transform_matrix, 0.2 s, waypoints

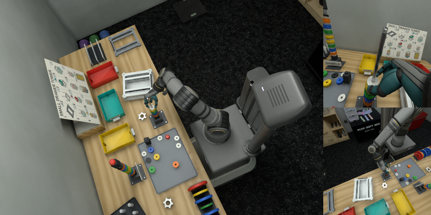R 326 -274 960, 22 50 -84, 92 -40 0, 17, tips 13 19 105, 13 59 105, 6 37 56. Base. Camera 290 330 2268, -1 -40 -92, -91 38 -16
matrix: 0.334 0.917 0.217 0.326 0.768 -0.398 0.502 -0.274 0.547 -0.001 -0.837 0.960; gripper: 0.017; thumb: 0.013 0.019 0.105; index: 0.013 0.059 0.105; middle: 0.006 0.037 0.056
base: 0.000 0.000 0.000

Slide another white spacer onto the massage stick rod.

matrix: 0.334 0.917 0.218 0.315 0.767 -0.398 0.502 -0.295 0.547 -0.001 -0.837 0.966; gripper: 0.019; thumb: 0.013 0.017 0.105; index: 0.013 0.061 0.105
